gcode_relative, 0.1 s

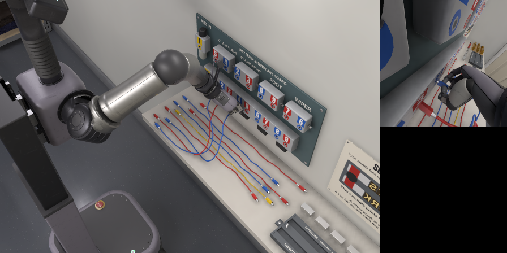R 556 -222 144, 48 11 -87, 8 -99 -8, 0, tips 11 36 88, 15 52 93, 6 38 52, -9 36 47. Base. Camera -142 -952 1269, 36 52 -77, 80 -60 -4

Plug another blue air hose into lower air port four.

G91 G1 X0.1 Y0.5 Z0.0 A-1.8 B0.1 C0.4 S0.0
